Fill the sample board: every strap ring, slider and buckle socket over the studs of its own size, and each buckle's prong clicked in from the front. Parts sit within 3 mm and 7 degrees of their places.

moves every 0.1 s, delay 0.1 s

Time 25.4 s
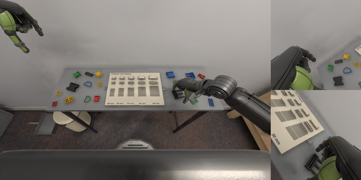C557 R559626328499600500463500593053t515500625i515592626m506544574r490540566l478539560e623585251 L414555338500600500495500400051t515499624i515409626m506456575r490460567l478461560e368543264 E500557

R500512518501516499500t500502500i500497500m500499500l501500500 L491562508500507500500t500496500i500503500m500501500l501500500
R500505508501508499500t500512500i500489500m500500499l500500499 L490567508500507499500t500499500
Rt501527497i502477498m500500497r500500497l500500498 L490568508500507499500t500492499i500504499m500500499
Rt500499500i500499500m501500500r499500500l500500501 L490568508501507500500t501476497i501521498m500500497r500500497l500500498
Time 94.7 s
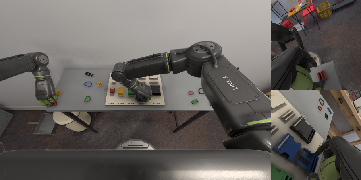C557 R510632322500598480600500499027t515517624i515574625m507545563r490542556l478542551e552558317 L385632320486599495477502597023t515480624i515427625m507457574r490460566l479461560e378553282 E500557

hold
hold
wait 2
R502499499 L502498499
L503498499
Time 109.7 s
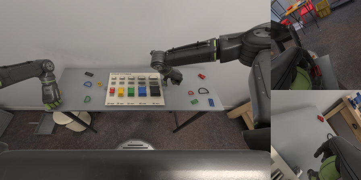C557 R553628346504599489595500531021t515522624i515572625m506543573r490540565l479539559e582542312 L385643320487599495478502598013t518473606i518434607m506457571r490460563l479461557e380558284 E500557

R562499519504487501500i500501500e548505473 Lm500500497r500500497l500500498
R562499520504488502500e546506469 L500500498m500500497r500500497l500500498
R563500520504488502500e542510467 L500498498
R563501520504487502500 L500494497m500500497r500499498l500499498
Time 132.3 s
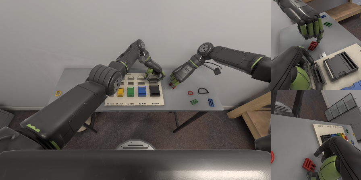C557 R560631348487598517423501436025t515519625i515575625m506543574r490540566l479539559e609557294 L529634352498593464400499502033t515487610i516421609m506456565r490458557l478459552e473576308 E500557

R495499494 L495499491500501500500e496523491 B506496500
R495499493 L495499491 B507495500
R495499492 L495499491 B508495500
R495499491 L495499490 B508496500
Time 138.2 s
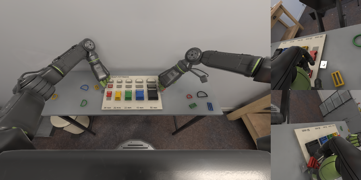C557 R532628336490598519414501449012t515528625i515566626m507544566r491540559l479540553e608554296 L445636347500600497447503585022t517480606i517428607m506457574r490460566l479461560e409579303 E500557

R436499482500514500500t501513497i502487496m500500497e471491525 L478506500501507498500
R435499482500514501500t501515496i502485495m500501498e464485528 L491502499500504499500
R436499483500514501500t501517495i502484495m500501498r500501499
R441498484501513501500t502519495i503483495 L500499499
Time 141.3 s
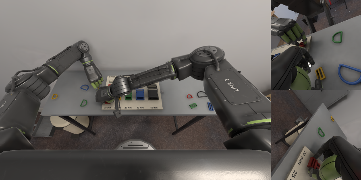C557 R460634321500597525400500500013t515528625i515566626m507545563r490543556l478541551e556562317 L440638347501600497453503588023t517480606i517427607m506457575r490460566l479461560e408578303 E500557

R501498509
R501498509
R501499509t500507499i501492498
R501499505t500502500i500497500
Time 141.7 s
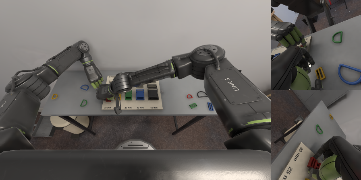C557 R461634325500597525400500501013t515527625i515566626m507545563r490543556l478541551e556560317 L440638347501600497453503588023t517480606i517427607m506457575r490460566l479461560e408578303 E500557

Rt500499500i500501500
Rt500497500i500503500
Rt500495500i500505500
Rt500496499i500505499m500500502r500499502l500500501
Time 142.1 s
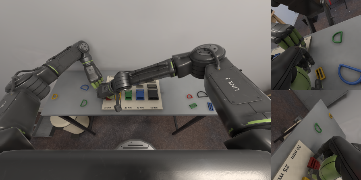C557 R461634326500597525400500500016t514525625i515568626m507545563r490543556l478541551e556560317 L440638347501600497453503588023t517480606i517427607m506457575r490460566l479461560e408578303 E500557

Rt500498499i500502499m500498507r500498506l501498505
Rm500498508r500499504l501498505
R501499498t501501500m499499507r500499503l500499502
R501499494m499501504r500500502l500500502
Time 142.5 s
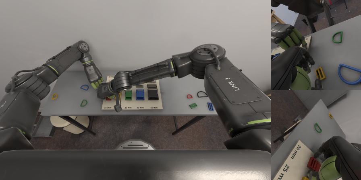C557 R461634326500597525400500501020t514522624i515571625m507543570r490541561l478539556e556560317 L440638347501600497453503588023t517480606i517427607m506457575r490460566l479461560e408578303 E500557

R501498488500501500500m500500502e500500500
R503499484498506500500m500501502r500500502
R505499483497513500500r500500502l501500502
R509499487498520500500r500500502
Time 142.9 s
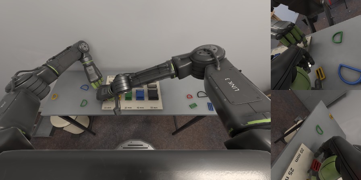C557 R461634322501597523400500504019t515523624i515571625m506543573r490541563l478539557e556562317 L440638347501600497453503588023t517480606i517427607m506457575r490460566l479461560e408578303 E500557

R512498491500524501500r500500502
R510499495500519501500l500500501
R506499499500511500500r500499501
R503499506500505499500r500499501
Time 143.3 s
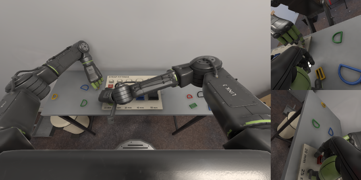C557 R465634318507598520407499536019t515523624i515571625m506544574r490541565l479539559e558570315 L440638347501600497453503588023t517480606i517427607m506457575r490460566l479461560e408578303 E500557

R501499511
R501499513
R502499513501500500500
R503499513i498504501
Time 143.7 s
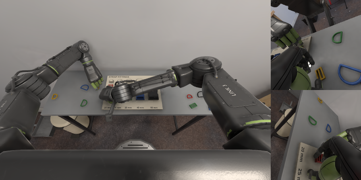C557 R465634321508598519407500537018t515523624i516567624m506544574r490540566l478539559e558570315 L440638347502600497453503588023t517480606i517427607m506457575r490460566l479461560e408578304 E500557

R503500513
R504500512i497508502
R504500509i497511502
R505500501i496513502e500497501
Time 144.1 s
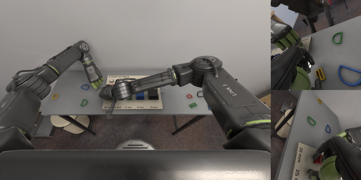C557 R465634323507598519407500536016t515523624i518564624m506544574r490540566l478539559e559570316 L440638348501600497453503588023t517480606i517427607m506457575r490460566l479461560e409578305 E500557

R504500494502501499500i496514502
R500500492501493500500i495512501
R496500494500484500500i495509501
R492500499500476499500i497504500
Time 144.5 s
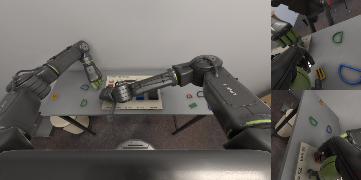C557 R465634319506598520404499530022t515523624i514576626m506544574r490540566l478539559e559567315 L440638347501600497453503588023t517480606i517427607m506457575r490460566l479461560e408577303 E500557

R488499505500473500500i501496500
R491498513500483501500i501493499
R497498518500494501500t500505500i502489499
R501499512t500504500i501491499
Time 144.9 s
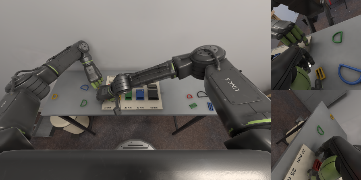C557 R461634322500598522400500501021t515523624i514575626m506544574r490540566l478539559e556560317 L440638347501600497453503588023t517480606i517427607m506457575r490460566l479461560e408578303 E500557

Rt500504500i501493500
Rt500504500i500494500
Rt500502499i500497499
R501499499t500509498i501491497m500500498r500501498l501500498
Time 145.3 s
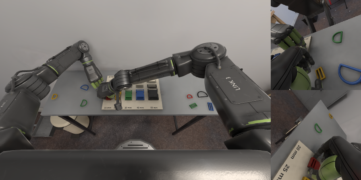C557 R461634326500598522400500500014t515527625i515567626m506544574r490540566l478539559e556559317 L440638347501600497453503588023t517480606i517427607m506457575r490460566l479461560e408578303 E500557

Rt501515495i502485495m500500497r500500497e499497500
Rt502517495i503484495l501500497
Rt502517495m500500497r500500497
R501500497m500500497r500500497l500500498
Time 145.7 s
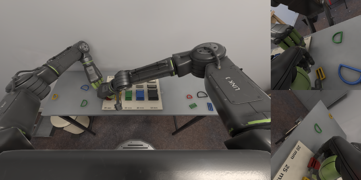C557 R461635326500598521400500500012t515528624i516566625m506544571r490540563l479539557e555559317 L440638347502600497453503588023t517480606i517427607m506457575r490460566l479461560e408578303 E500557

R501499495m500500497r500500497l500500498
Rm500500497r500500497l500500498
hold
Rt503516496m500500497r500501497l500501498
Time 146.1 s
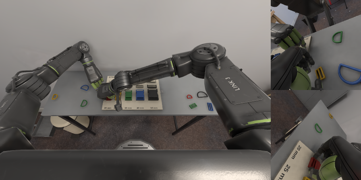C557 R461635325500598522400500500012t514528624i516566625m506544568r490540560l479539554e556560317 L440638347501600497453503588023t517480606i517427607m506457575r490460566l479461560e408578303 E500557

hold
Rt503512497i501488497
Rt501504499i500496499m500500501r500500501l500499501 L501501499501500500500
Rt500499500i500501500 L502504499
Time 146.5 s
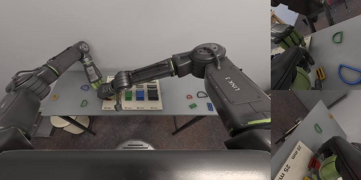C557 R461635325500598522400500500012t514528624i516566625m506544565r490541557l479540553e556560317 L440638347501600497453503588023t517480606i517427607m506457575r490460566l479461560e408578303 E500557

Rt500497500i501503500r500499501 L502509499
R501498497m500500501 L502512499
R501495498 L501510499501500501500
R501491499t500498500m500500502r500500502l500500501 L500506500t500495500i500505500
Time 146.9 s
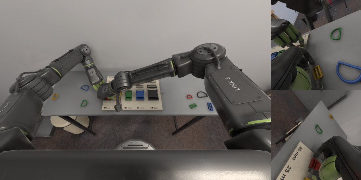C557 R461634325500598521400500500016t514525624i516569625m506544567r490540559l478539554e556559317 L440644347501600498453502588023t517480606i517427607m506457575r490460566l479461560e410580303 E500557

R504487499i499501500m500500504l500500503 L500502499
R510484499500499500500t501497500i499503500m500500505r500501504
R523486498498498500500m500500505r500500504l500500503 Lt501497500i501504500
R537491497497497500500m500500502r500500504l501500502 L501501499t500501500i500501500m500500499r500500499l500500499
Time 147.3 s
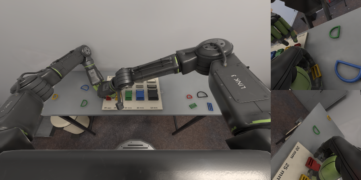C557 R464629324499598521400500499019t515523624i516571625m506544571r491540562l478539556e558556317 L440644348501600499453501588018t516477606i517431607m506457575r490460566l479461560e410580303 E500557

R553496497495495500500t500499500m500500502e545482494 Lt500498499i500503499m500500497r500500497l500500497
R565498496494493500500r500500502l501500502e554480489 Ll501500497
R571499495494493500500 Lt500497500i500503500m500500497r500500497
R573499495494493499500 Li500504500m500500497r500500497l501499498
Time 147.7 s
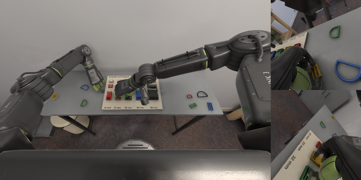C557 R492628323498599513401499490021t515522624i516572625m506544574r491540566l479539559e584548312 L440644348501600499453501588016t517476606i517431607m506456572r490460563l479461557e410580303 E500557

R574500495493493499500 L501500498
R573500495493493499500 L501499498m500500497r500500497l500500498
R574500494493492499500 Lm500500497r500500497l500500498
R574500494493492499500e541508459 L501498499
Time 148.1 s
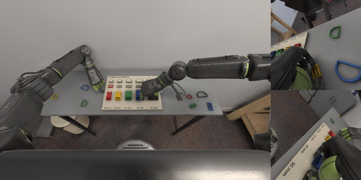C557 R523628320498600504402499480021t515522624i516572625m506544574r491540566l479539559e609552295 L440644348501600499453501588016t517476606i517432608m506456568r490460560l479460555e409580303 E500557

R574500495493492498500e533502462 L500493499m500500497r500499498l500499498
R574500496493492498500e526499466 L500487499
R573501496494493498500e520500470 L504481498500497500500
R571503495494493498500e515501475 L509478498500492500500i501504498m500499499r499499499l500499499
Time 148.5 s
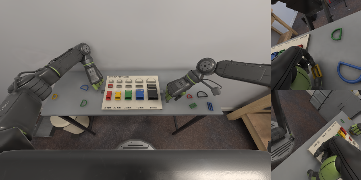C557 R551627318499600496405498470021t515522624i516572625m506544574r491540566l479539559e620552282 L440640348501600499452501588016t517476607i517432608m506456565r491459558l479459553e408579303 E500557

R564507495494493497500e508503485 L517482499499484501500
R552509497495494497500e504502492 L526489500499477502500
R536508498497496498500e501501498 L534495501499471503500
R522505498498498498500 L539499500498466503500
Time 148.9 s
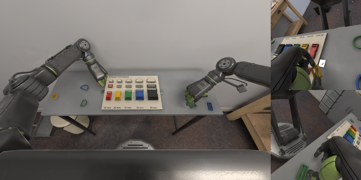C557 R577631316502599489407498462021t515522624i516572625m506544574r491540566l479539559e624552273 L449634348498600498430500572017t517476607i517432608m506455564r490458558l478458552e406578302 E500557

R510502499 L542500500498463502500
R503500499499499499500 L540502500498464501500
L536503501498468501500e499508495
L530504501498473501500
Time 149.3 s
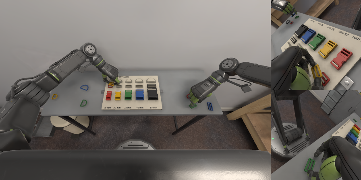C557 R581632316503599487408498461021t515522624i516572625m506544574r491540566l479539559e625553273 L469634348497600492402499521017t517476607i517432608m506455564r490458557l478458552e405584299 E500557

L521504500499481500500
L512503499500489499500
L505501499500495499500
L501499499500498500500
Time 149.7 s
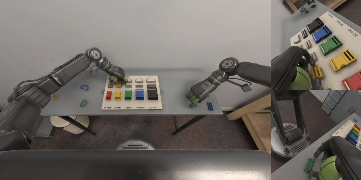C557 R581632316503599487408498461021t515522624i516572625m506544574r491540566l479539559e624553273 L475635348499599490400499501017t517476607i517432608m506455564r490458557l478458552e405585298 E500557

L499499499
hold
R499499499
hold
R498499499 L498499499
R497499499 L498500499
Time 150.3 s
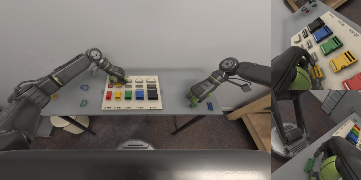C557 R581632316503599487408498461021t515522624i516572625m506544574r491540566l479539559e624553273 L475635348499599490400499501017t517476607i517432608m506455564r490458557l478458552e405585298 E500557

L498500499
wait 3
Rt500499501i499502501
Rt500492502i499510502
Rt500480502i499521501
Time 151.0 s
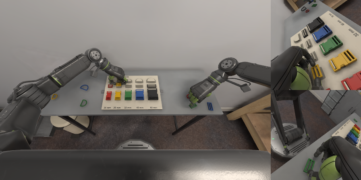C557 R581632316503599487408498461023t515521625i515574626m506544574r491540566l479539559e624553273 L475636348499599490400499501017t517476607i517432608m506455564r490458557l478458552e405585298 E500557

Rt500472499i500526498
Rt501474497i501523496
Rt500484497
hold
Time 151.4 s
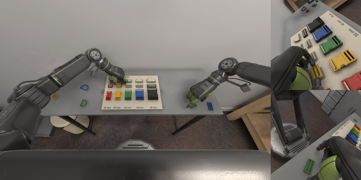C557 R581632316503599487408498461062t515495625i515600625m506544574r491540566l479539559e624553273 L475636348499599490400499501017t517476607i517432608m506455564r490458557l478458552e405585298 E500557

hold
hold
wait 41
Rt500503501i500494502 L499499499501499500500
Rt500511501i500481497 L499500499502499500500
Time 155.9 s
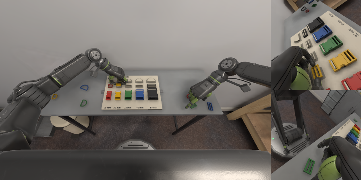C557 R581632316503599487408498461071t515488623i515605624m506544574r491540566l479539559e624553273 L475636348499600491400499500017t517476607i517432608m506455564r490458557l478458552e404585297 E500557

L499502499502499501500
Rt500512500i500487492 L499502499502498501500
Rt500509496i501489485 L499502499501499500500
Rt500511489 L499503499
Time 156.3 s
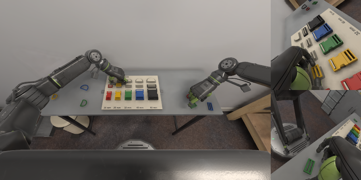C557 R581632316503599487408498461048t515501624i515585619m506544574r491540566l479539559e624553273 L475637348498600493400498498017t517476607i517432608m506455564r490458557l478458552e404586297 E500557

Rt501512483i500497492 L500503499
Rt501510486i500499498 L500503499
Rt499502499i500497499 L499503499
Rt499500501i500499500 L499503499
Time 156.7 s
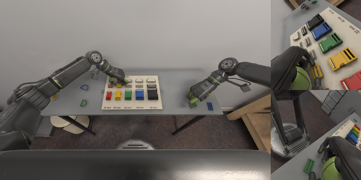C557 R581632316503599487408498461030t516516609i516577608m506544574r491540566l479539559e624553273 L475639348498600493400498499017t517476607i517432608m506455564r490458557l478458552e404587297 E500557

Rt500501498i500499499
Rt500506495i500498499m500500498r499501498l500500498
Rt499499501i500499500m500500501r499500500l500499500
Rt499501501i500498500m500500499r500500499l500500499
Rt501499499i500502501m500500501r500500501l500500501
R499501499t501501497 L499500499
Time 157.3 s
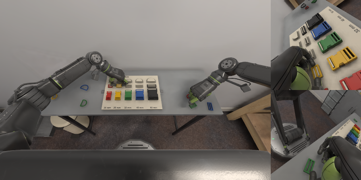C557 R581632316503599487408498461028t515516609i516575607m506544573r490540565l479539559e624553273 L475639348498600493400498499017t517476607i517432608m506455564r490458557l478458552e404587296 E500557

R500505499500501500500r500500501 L499501499i500502500
R500511499 L499501499t500499500i500501500
R499515499 Lt500501500i500499500
R499517499 L500501500t500503500i500497500
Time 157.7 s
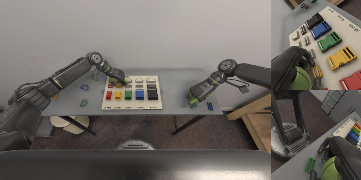C557 R581636316503599487408498461028t516517607i516577608m506544574r490540566l479539559e624555275 L475640349498600493400498499017t517476607i517432608m506455564r490458557l478458552e404587296 E500557

R499517499 L499500500
R499512500 L499497499
R499507500t500505500i500495500 L499493498
Rt500505500 L496488497
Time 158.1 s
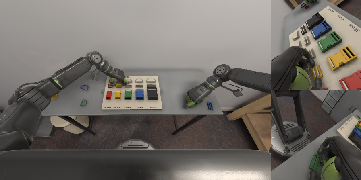C557 R581642316503599487408498461028t516517607i516577608m506544574r490540566l479539559e623557276 L475639349498600493400498499020t517478607i517430608m506455564r490458557l478458552e404587297 E500557

Ri500495500 L491485495t499502500i499498500m500501504r500501503l500502502
Rt500504500i501495500 L481487488499502499500m500500506r500503503l500501503
Rt499499500i500499500 L468492481498504499500t500501500m500500506r500501506l501502505
Rt499502500i500498499m500500499r500500499l500500499 L454497472498505499500m500500506l501501504
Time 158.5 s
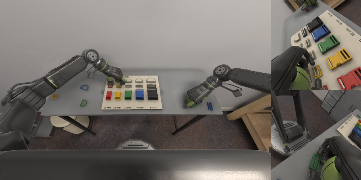C557 R581642317504599487408499462023t517520606i517571608m506544574r490540566l479539559e622557276 L469634345498600492400499501023t516480607i516427608m506456569r490460560l478460554e397585292 E500557

Rt499503500i500497499m500500497r500500497l501500497 L444499466498506498500l501501504e460489465
Ri501496499 L438501463497506498500r500500502l500500502
Rt499503500m500500497r500500497 L438503462497506498500r500500502l500500502
Rt500504500i501495499m500500497r500500497l500500498 L445505466497506499500l500500501
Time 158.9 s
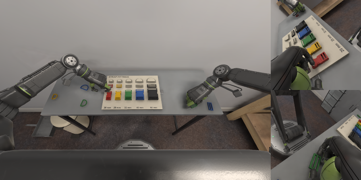C557 R581642317504599488408499462022t517520606i517571608m506544571r490540564l479539557e623557276 L448634333500599490400500508023t517479607i516427608m506456574r490460564l479461559e384581280 E500557

R499501498m500500497l500500498 L455506473497505499500
R500500498m500500497r500500497l500500498 L469506481498503499500
R500499498m500500497l501501498 L481504488499502500500
R500494498 L491501494
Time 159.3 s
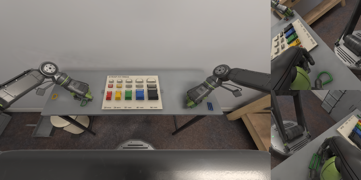C557 R581642317504599487408499461022t517521607i517571608m506544567r490540560l479539554e623557276 L427637321501599487401503515023t517479607i516427608m506456574r490460566l479461560e374575267 E500557

R499488499m500501497r500501498l500501499
R494481501500501500500e501491500
R487478504500502500500
R474481508499503500500r499501499l500501499
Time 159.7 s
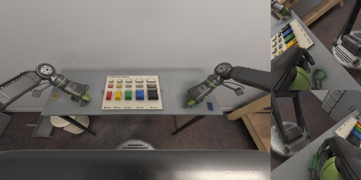C557 R579636317503599487407498462022t517521607i517571608m506545564r490541558l479540553e623554276 L426637320500599486401502516023t517479607i516427608m506456574r490460566l479461560e374575266 E500557

R462488513498504499500
R450494518497506499500e481499530
R442497520497507499500
R439499520497508499500
